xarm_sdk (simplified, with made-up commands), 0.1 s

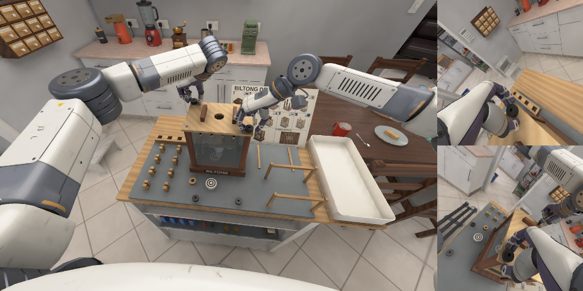R 538 -56 312, 1 -1 -100, 7 100 -1, 33, tips 15 23 124, 24 71 126, 6 71 125, -10 40 66, -21 39 59. L 675 166 309, 0 -1 -100, -41 -91 1, 34, tips 15 -22 124, 24 -71 126, 6 -71 125, -10 -40 66, -21 -39 59. Base. Head 6 50. Camera 126 7 691, 64 7 -76, 11 -99 0
right.set_servo_cartesian([537.6, -55.8, 311.9, -179.7, 0.3, 175.8])
right.set_gripper_position(293)
right.move_thumb(15.0, 22.7, 124.2)
right.move_index(24.0, 70.7, 125.8)
right.move_middle(6.2, 70.8, 125.5)
right.move_ring(-9.6, 39.7, 65.9)
right.move_little(-21.1, 39.0, 59.4)
left.set_servo_cartesian([674.9, 166.4, 309.4, 179.6, -0.4, -24.1])
left.set_gripper_position(297)
left.move_thumb(15.1, -22.3, 124.1)
left.move_index(23.9, -70.8, 125.5)
left.move_middle(6.1, -70.8, 124.8)
left.move_ring(-9.9, -40.0, 65.8)
left.move_little(-21.4, -39.0, 59.3)
base.move(0.0, 0.0, 0.0)
head.move(6.1, 49.7)

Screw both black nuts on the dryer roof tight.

right.set_servo_cartesian([538.2, -54.6, 310.9, -179.6, 0.0, 203.1])
right.set_gripper_position(291)
right.move_thumb(15.0, 22.5, 124.3)
right.move_ring(-9.6, 39.8, 65.9)
right.move_little(-20.8, 38.9, 59.4)
left.set_servo_cartesian([674.3, 167.1, 309.0, 180.0, 0.1, 3.0])
left.set_gripper_position(298)
left.move_thumb(14.7, -22.1, 124.2)
left.move_index(23.9, -71.2, 125.6)
left.move_middle(6.1, -70.7, 124.9)
left.move_ring(-10.0, -40.1, 65.6)
left.move_little(-21.0, -39.1, 59.1)
